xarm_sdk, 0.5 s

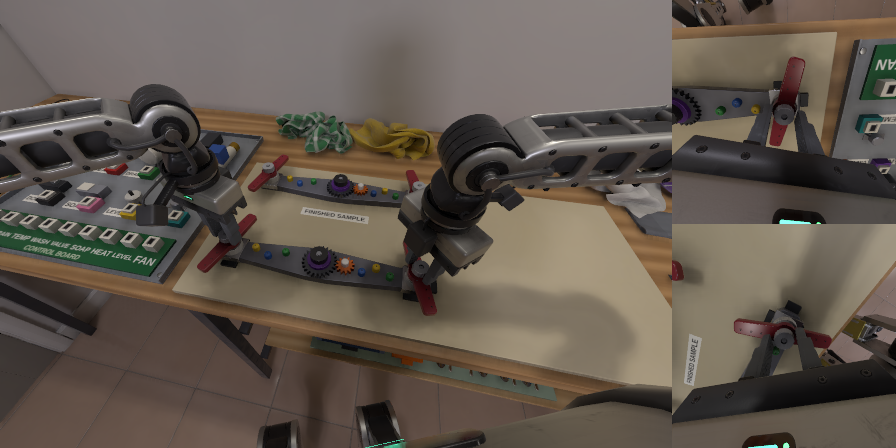R 306 -184 913, 0 0 -100, -95 -32 0, 33. L 429 132 914, 0 0 -100, 59 80 0, 32. Base. Head -10 49. Camera 116 -13 1269, 64 -11 -76, -17 -99 0
right.set_servo_cartesian([306.3, -184.4, 912.7, -179.8, 0.0, -71.4])
right.set_gripper_position(254)
left.set_servo_cartesian([429.2, 131.9, 914.0, -179.8, -0.1, 143.5])
left.set_gripper_position(248)
base.move(0.0, 0.0, 0.0)
head.move(-9.7, 49.4)

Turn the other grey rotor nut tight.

right.set_servo_cartesian([306.5, -184.2, 912.3, -179.8, 0.0, -10.9])
left.set_servo_cartesian([429.4, 132.0, 914.3, -179.8, -0.1, 204.0])
head.move(-9.6, 49.4)
